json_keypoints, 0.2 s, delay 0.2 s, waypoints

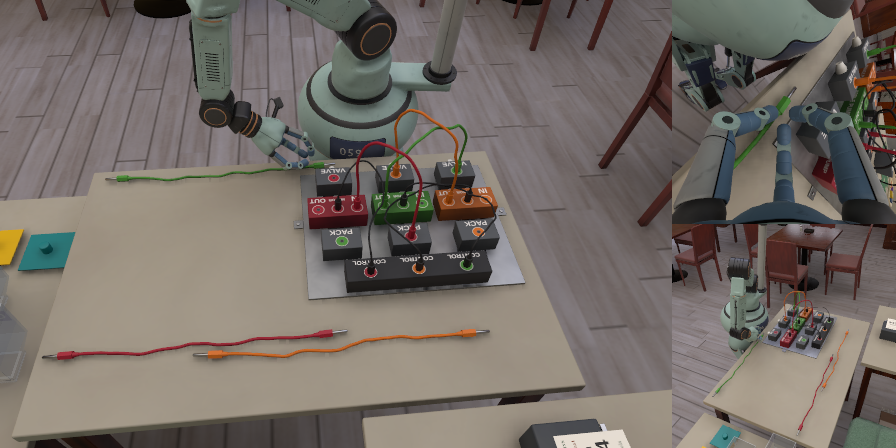R 128 -132 39, -8 76 -64, 83 41 38, 15, tips 0 -16 146, 13 8 145, -13 8 145. Base. Camera 1067 -35 884, -65 -1 -76, -3 100 1
{"arm": {"points": [137.5, -223.2, 116.2, 113.1, -138.9, 32.5, 142.5, -124.4, 46.1], "thumb": [0.0, -16.4, 145.6], "index": [13.2, 7.7, 145.2], "middle": [-13.5, 7.7, 144.9]}, "base": [0.0, 0.0, 0.000]}

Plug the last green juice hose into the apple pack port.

{"arm": {"points": [140.4, -232.4, 114.8, 114.4, -148.7, 30.4, 147.1, -132.7, 45.5], "thumb": [0.0, -18.0, 147.0], "index": [15.7, 8.7, 146.7], "middle": [-15.0, 9.1, 146.4]}, "base": [0.2, 0.6, 0.000]}
